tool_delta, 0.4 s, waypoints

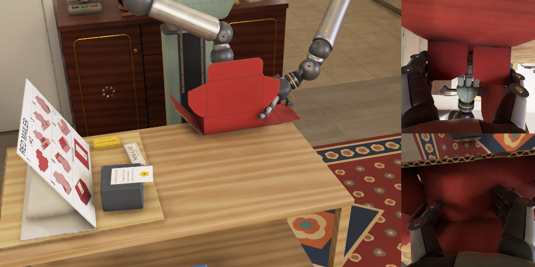R 56 915 1642, 1 100 0, 97 -1 25, 96, tips 0 -58 145, 23 56 147, 0 57 147, -23 56 146. L 164 885 1677, -85 48 -21, 24 1 -97, 126, tips 0 82 139, 23 -76 144, 0 -81 141, -23 -76 144. Base. Camera 934, -1 51 86, 100 2 0

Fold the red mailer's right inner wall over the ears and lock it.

R501499510500500500498t500502500i500501501m500501501r500500500 L500501503500500500495t500485507i500521507m500512506r500518507 B500500500
